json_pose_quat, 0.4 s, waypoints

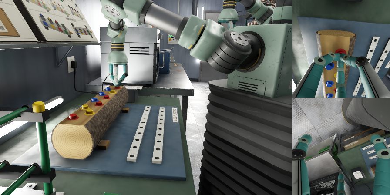R 360 -125 338, 0 0 -100, 0 100 0, 142, tips 0 -82 147, 71 41 147, -71 41 147. L 504 390 137, 1 0 -100, 1 -100 0, 0, tips 0 3 145, 5 -6 145, -6 -5 145. Base. Camera -404 731 331, 85 -46 -26, -47 -88 2
{"right": {"position": [0.360, -0.125, 0.338], "rotation": [0.001, -0.001, -1.000, -0.001], "gripper": 0.142, "thumb": [0.000, -0.082, 0.147], "index": [0.071, 0.041, 0.147], "middle": [-0.071, 0.041, 0.147]}, "left": {"position": [0.504, 0.390, 0.137], "rotation": [0.001, -1.000, -0.003, -0.006], "gripper": 0.000, "thumb": [0.000, 0.003, 0.145], "index": [0.005, -0.006, 0.145], "middle": [-0.006, -0.005, 0.145]}, "base": [0.000, 0.000, 0.000]}

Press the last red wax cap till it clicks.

{"right": {"position": [0.363, -0.124, 0.337]}, "left": {"position": [0.502, 0.391, 0.141], "rotation": [-0.001, -1.000, -0.007, 0.001], "gripper": 0.022, "thumb": [0.000, 0.032, 0.147], "index": [0.027, -0.016, 0.146], "middle": [-0.028, -0.015, 0.146]}, "base": [0.000, 0.000, -0.001]}
